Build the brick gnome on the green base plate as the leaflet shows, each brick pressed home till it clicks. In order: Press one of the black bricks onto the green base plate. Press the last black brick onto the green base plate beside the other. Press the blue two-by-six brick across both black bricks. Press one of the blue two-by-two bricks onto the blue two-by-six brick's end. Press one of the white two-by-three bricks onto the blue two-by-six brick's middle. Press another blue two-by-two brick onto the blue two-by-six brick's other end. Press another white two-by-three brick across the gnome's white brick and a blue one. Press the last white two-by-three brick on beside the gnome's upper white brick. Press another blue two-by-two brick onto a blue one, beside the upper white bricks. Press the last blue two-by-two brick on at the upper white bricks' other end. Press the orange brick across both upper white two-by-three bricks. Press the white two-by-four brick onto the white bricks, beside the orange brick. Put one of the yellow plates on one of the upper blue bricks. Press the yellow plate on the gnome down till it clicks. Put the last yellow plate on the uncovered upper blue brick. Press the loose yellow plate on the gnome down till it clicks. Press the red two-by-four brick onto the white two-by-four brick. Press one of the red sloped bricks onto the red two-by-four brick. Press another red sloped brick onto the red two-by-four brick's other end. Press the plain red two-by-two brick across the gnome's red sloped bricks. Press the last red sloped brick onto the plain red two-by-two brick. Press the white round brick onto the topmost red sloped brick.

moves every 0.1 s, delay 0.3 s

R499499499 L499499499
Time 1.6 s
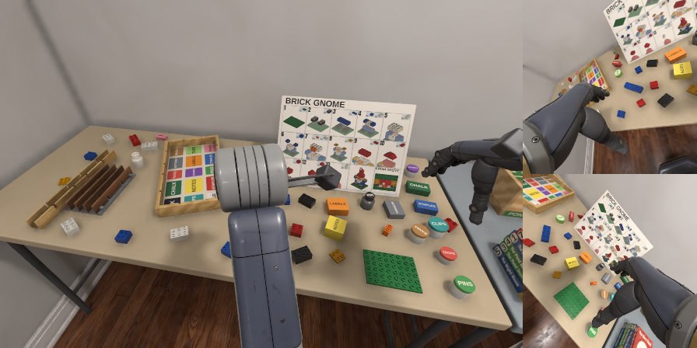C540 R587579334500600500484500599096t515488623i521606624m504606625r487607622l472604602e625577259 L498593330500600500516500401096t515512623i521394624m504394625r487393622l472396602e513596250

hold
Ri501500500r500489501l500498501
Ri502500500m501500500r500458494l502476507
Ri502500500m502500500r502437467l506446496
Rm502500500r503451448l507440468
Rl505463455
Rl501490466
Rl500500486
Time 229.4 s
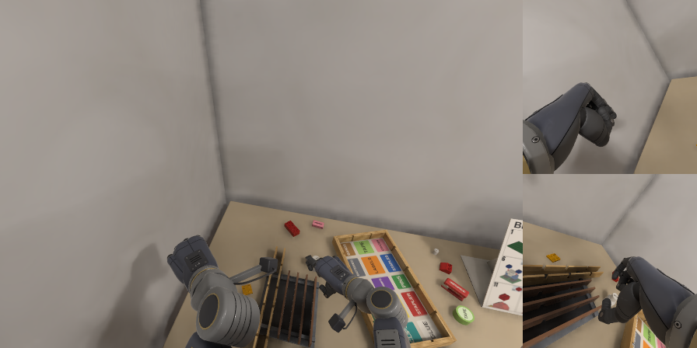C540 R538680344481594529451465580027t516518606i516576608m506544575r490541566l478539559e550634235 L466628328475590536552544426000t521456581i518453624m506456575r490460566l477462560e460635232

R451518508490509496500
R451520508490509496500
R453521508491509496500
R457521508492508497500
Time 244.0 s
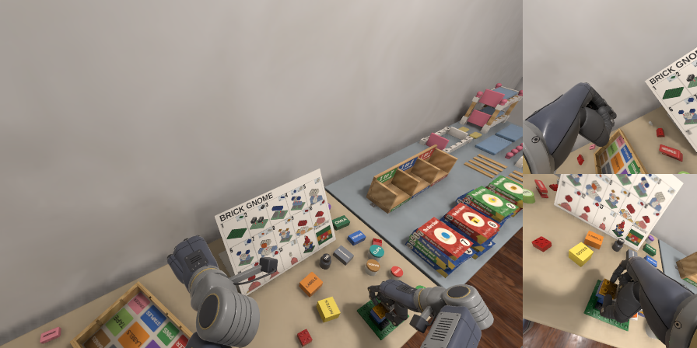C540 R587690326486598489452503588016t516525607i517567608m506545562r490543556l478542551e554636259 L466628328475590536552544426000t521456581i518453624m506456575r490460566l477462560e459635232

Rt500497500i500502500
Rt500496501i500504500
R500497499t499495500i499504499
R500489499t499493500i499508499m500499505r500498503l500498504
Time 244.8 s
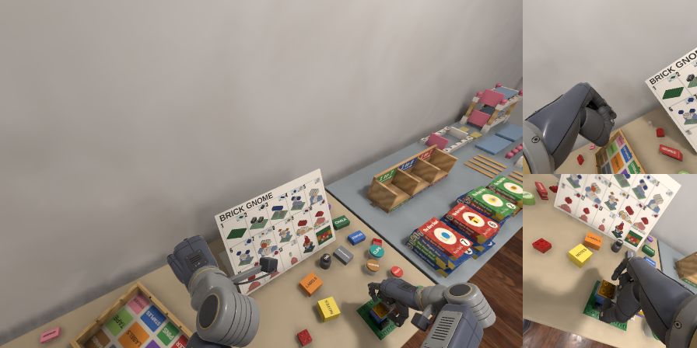C540 R587687326486598489452503588027t515518607i516575608m506544565r490542558l478540553e554636259 L466628328475590536552544426000t521456581i518453624m506456575r490460566l477462560e459635232

R500492496516501500500l500500502
R500495497515501500500m500500502r500500502
R500496497513501500500r500500502
R500496497511501500500r500500502l501500501
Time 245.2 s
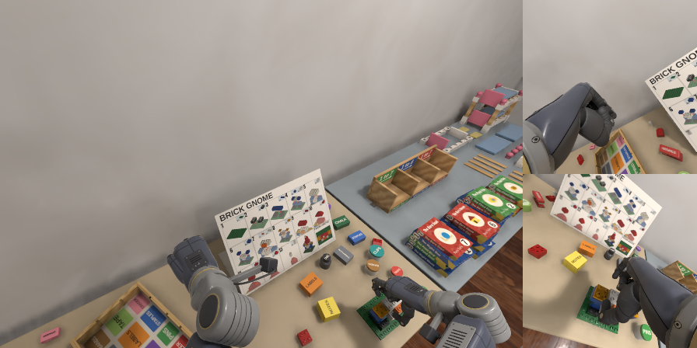C540 R587681326486599506453488587029t516516607i516578608m506543573r490541562l478540557e552636254 L466628328475590536552544426000t521456581i518453624m506456575r490460566l477462560e459635232

R499496498508501500500r500500502
hold
Rr500499501
hold
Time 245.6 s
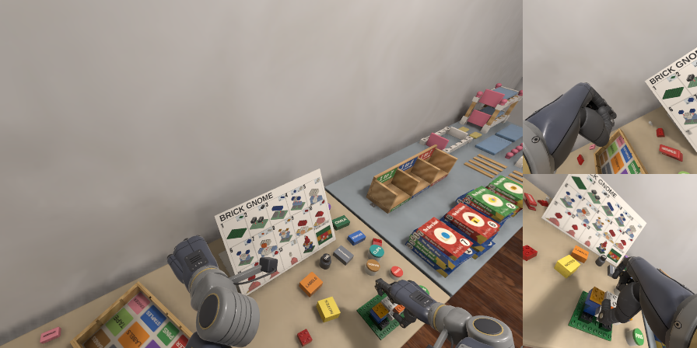C540 R587679326486596524454472584029t516516607i516578608m506544574r490541564l479539559e549636249 L466628328475590536552544426000t521456581i518453624m506456575r490460566l477462560e459635232

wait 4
R498499499
hold
hold
hold
Rt504502501i500503502m500500501
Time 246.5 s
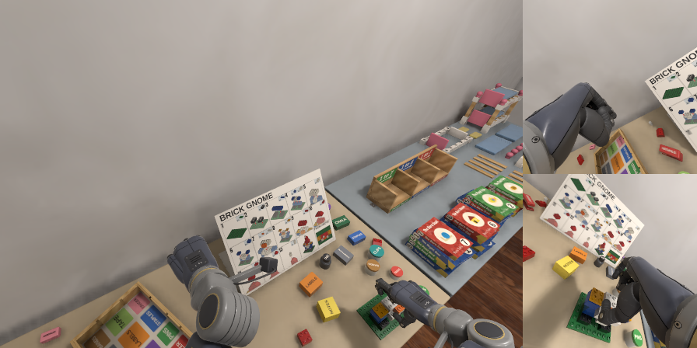C540 R587679326486596526454471584029t516516607i516578608m506544574r490540566l479539559e548636248 L466628328475590536552544426000t521456581i518453624m506456575r490460566l477462560e459635232

Rt527516504i500519506m499499515r500499505l500500501
Rt546536497i502540505m498529545r498509535l500499513
Rt547554482i506550495m498582543r494552554l492520540
Rt523562469i509539487m499601512r493595530l481562538
Rt495554469i508521488m500574485r494587499l480581509
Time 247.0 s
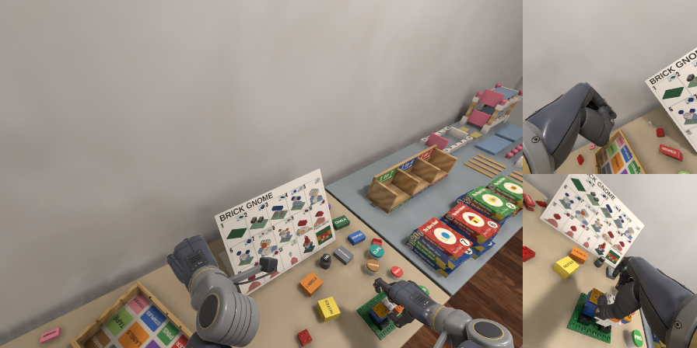C540 R587679326486596526454471584027t534525611i516590613m506542585r490539570l479539560e548636248 L466628328475590536552544426000t521456581i518453624m506456575r490460566l477462560e459635232

Rt486533479i505511491r499548482l488557489
Rt493511493i501502499m500506495r500513491l498520488
Rt496495506i494479517m500479512r501494504l501501498
Rt493479513i491445529m500432515r502457516l502482510
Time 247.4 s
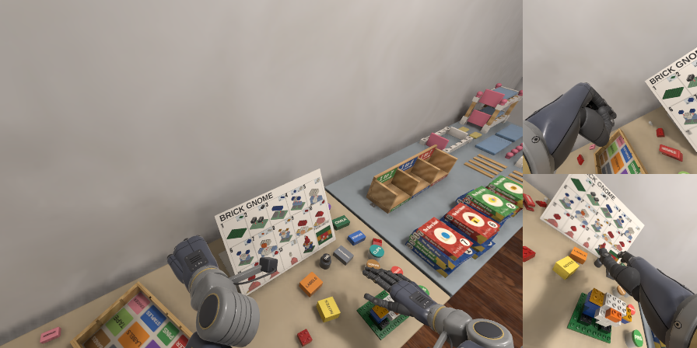C540 R587679326486596526454471584031t567596577i525639602m504645610r482632609l459609597e548636248 L466628328475590536552544426000t521456581i518453624m506456575r490460566l477462560e459635232

Rt481466513i492420521m501405482r505415496l511442507
Rt470457502i497436507m502425454r506417460l516427478
Rt472464494i501465498m502467456r506452451l513448460
Rt480476493i501490498l509482465
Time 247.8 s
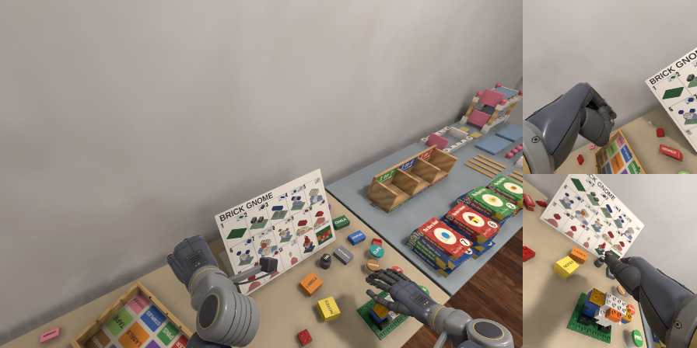C540 R587679326486596526454471584000t555588586i518603625m504598625r484608619l461605599e548636248 L466628328475590536552544426000t521456581i518453624m506456575r490460566l477462560e459635232

Rt491491497i500497499m500499493l503498488
Rt497497499i500497499m500500497r500500494l501500495
R500502499t498498499i500496499l500500497
R500506499501499500500
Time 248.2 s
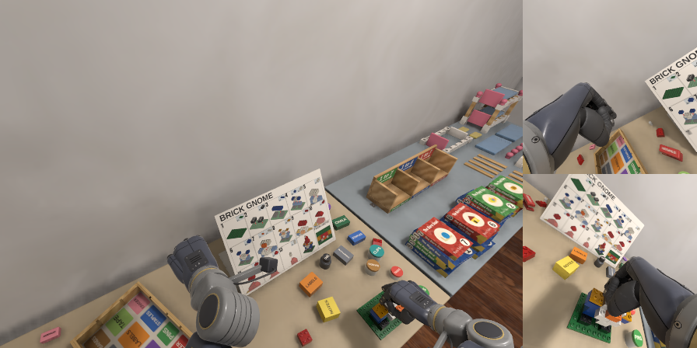C540 R587679326486596526454471584000t524547582i517554626m506544577r490540571l477539563e548636248 L466628328475590536552544426000t521456581i518453624m506456575r490460566l477462560e459635232

R500508499
R500509499i500499500
R500509499500500500500
R500508499
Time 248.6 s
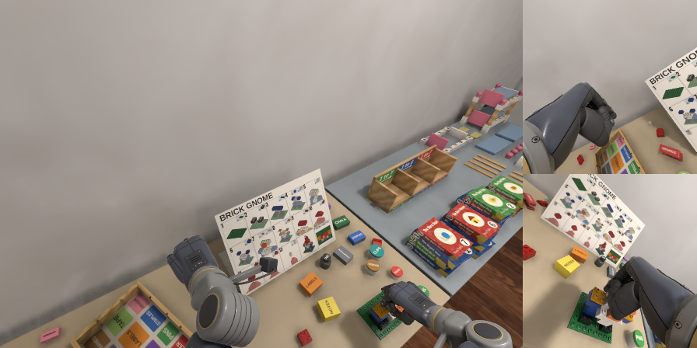C540 R587681326486595526454470583000t522545581i517549625m506544574r490540567l478539560e548636248 L466628328475590536552544426000t521456581i518453624m506456575r490460566l477462560e459635232

R500508499
R500510498
R500513497499500500500
R501516497498500499500
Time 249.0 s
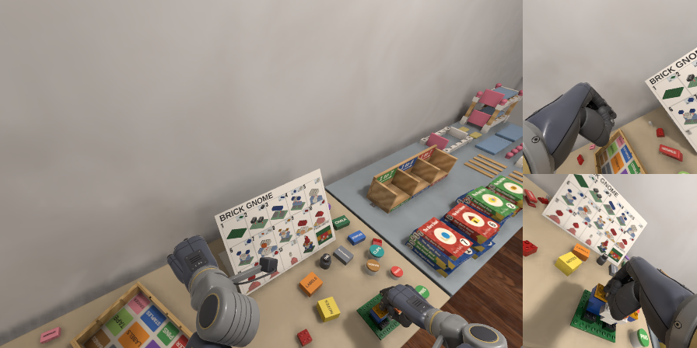C540 R587685326485595526454470583000t522544581i517548625m506544574r490540567l478539560e548636249 L466628328475590536552544426000t521456581i518453624m506456575r490460566l477462560e459635232

R502517498497501499500
hold
hold
hold
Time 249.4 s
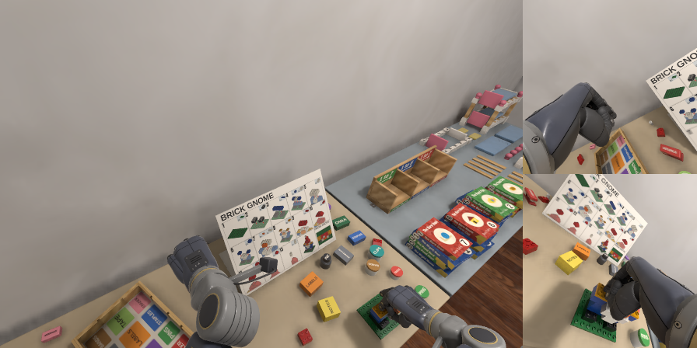C540 R588686327486595527453469583000t522544581i517549625m506544574r490540567l478539560e550636251 L466628328475590536552544426000t521456581i518453624m506456575r490460566l477462560e460635233

R500510499498500500500
R499502500499499501500i500499500
R499494501
R499487500i500498499
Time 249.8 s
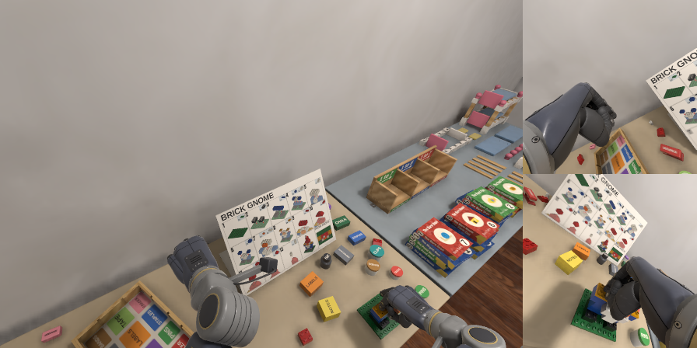C540 R588686327486595527454470583000t522544581i517549625m506544574r490540567l478539560e550636251 L466628328475590536552544426000t521456581i518453624m506456575r490460566l477462560e460635233

R499483499
R498486498500501500500i500501501
R498491498i500502501
R499495499
